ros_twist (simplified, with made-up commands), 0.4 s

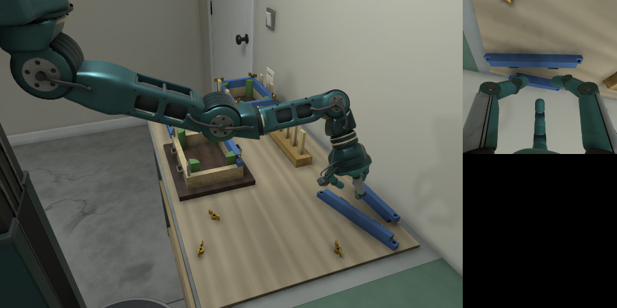R 723 -139 130, 38 10 -92, 18 97 18, 46, tips 0 -31 153, 27 16 153, -27 16 153. Base. Camera 202 -697 709, 26 79 -56, 95 -32 -2

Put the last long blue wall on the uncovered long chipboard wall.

twist: {linear: {x: 0.000, y: 0.001, z: -0.095}, angular: {x: 0.00, y: 0.00, z: 0.00}}
gripper: {position: 0.046}
thumb: {thumb_x: 0.000, thumb_y: 0.000, thumb_z: 0.000}
index: {index_x: 0.000, index_y: 0.000, index_z: 0.000}
middle: {middle_x: 0.000, middle_y: 0.000, middle_z: 0.000}
cmd_vel: {linear: {x: 0.000, y: 0.000}, angular: {z: 0.000}}
